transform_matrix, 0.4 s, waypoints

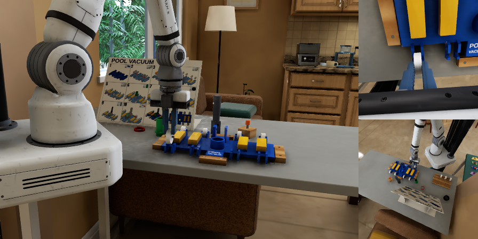R 376 76 901, 0 0 -100, 72 -69 0, 13. Base. Camera -60 -752 1169, 48 84 -24, 87 -49 2
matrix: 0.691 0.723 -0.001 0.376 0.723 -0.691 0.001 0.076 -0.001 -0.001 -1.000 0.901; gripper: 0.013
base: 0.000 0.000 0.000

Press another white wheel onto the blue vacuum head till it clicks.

matrix: 0.692 0.722 -0.002 0.376 0.722 -0.692 0.001 0.077 -0.001 -0.002 -1.000 0.886; gripper: 0.000
